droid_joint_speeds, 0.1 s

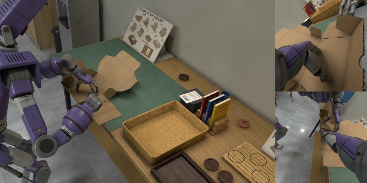R joints 19 46 4 122 77 -82 -47, 360 -237 839, 0 1 -100, 35 94 1, 28, tips 56 104 74, 27 143 97, 4 149 107, -18 145 97. L joints 43 14 -30 112 27 -80 -6, 463 13 817, 2 -2 -100, -72 70 -2, 96, tips 15 9 123, 21 -106 124, 4 -106 125, -13 -107 122. Torso joints 421. Base. Camera -107 -1296 1894, 47 64 -60, 82 -57 4

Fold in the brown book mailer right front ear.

[0.82, -0.04, -0.65, -0.34, 0.10, -0.38, -0.22, 0.70, 0.000, 0.000, 0.000, 0.000, 0.000, 0.000, 0.000, -0.001, -0.009, 0.000, 0.000, 0.000, 0.00, 0.00, 0.00, 0.00, 0.00, 0.00, 0.00, 0.00, 0.000, 0.000, 0.000, 0.000, 0.000, 0.000, 0.000, 0.000, 0.000, 0.000, 0.000, 0.000, 0.000, 0.000, 0.000, 0.00]
